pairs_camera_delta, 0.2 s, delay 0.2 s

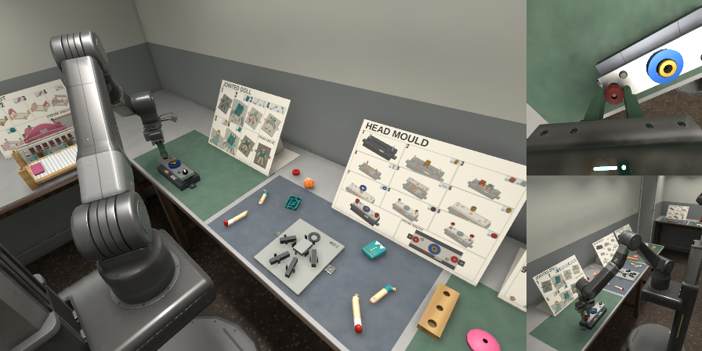R -418 -93 1200, 11 79 60, 35 54 -77, 27. Base. Camera 687, -11 -79 -60

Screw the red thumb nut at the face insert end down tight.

position x=+0 y=+0 z=+0 rotation rx=-0.3 ry=-1.8 rz=-1.4 grip=-27
